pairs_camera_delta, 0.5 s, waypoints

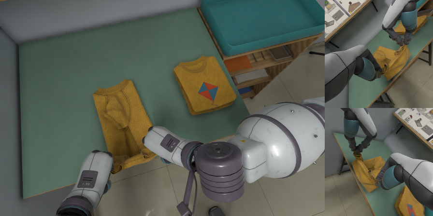R -9 122 574, -6 28 96, -77 -62 13, 0, tips 19 48 154, 25 65 155, 6 62 154. L -155 180 547, -6 28 96, -2 96 -28, 0, tips 15 -51 153, 27 -65 155, 6 -63 155. Base. Camera 721, 2 -38 -93

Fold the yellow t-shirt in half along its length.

R: position x=-27 y=-57 z=+35 rotation rx=-0.6 ry=+0.1 rz=-0.1 thumb thumb_x=+5 thumb_y=+30 thumb_z=-12 index index_x=+4 index_y=-21 index_z=-8 middle middle_x=+1 middle_y=-8 middle_z=-4 | L: position x=-29 y=-62 z=+36 rotation rx=-0.6 ry=+0.5 rz=-0.2 thumb thumb_x=+9 thumb_y=-27 thumb_z=-10 index index_x=+2 index_y=+22 index_z=-9 middle middle_x=+1 middle_y=+9 middle_z=-5 | base forward=+0 left=+0 turn_left=+0.0
